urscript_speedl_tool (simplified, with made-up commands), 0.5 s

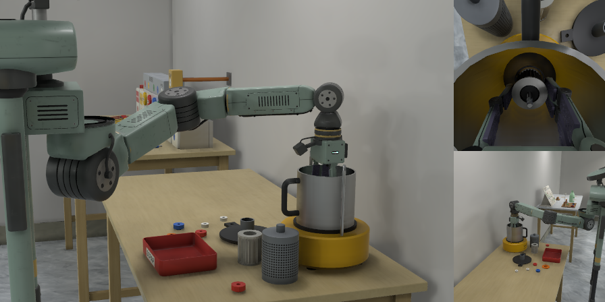R 241 406 1538, 0 100 0, -30 0 95, 56. Base. Camera 557, 0 19 98, 100 0 0

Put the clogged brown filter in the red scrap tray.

speedl(in_tool([0.000, -0.001, -0.099, 0.00, 0.00, 0.00]), a=5)
rq_move(156)
set_base([0.000, 0.000, 0.000])
